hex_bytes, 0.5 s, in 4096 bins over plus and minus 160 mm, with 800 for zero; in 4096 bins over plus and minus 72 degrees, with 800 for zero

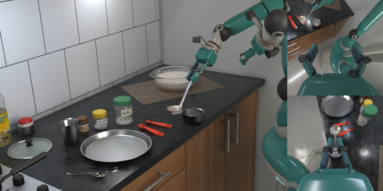R 161 519 1595, -60 64 -49, -63 0 77, 13. L 342 362 1301, -1 59 80, 93 -30 23, 96. Camera 707, -2 34 94, 100 6 0

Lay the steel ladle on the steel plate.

B57891CBC84F8397C4FFF8007FA801800800800000
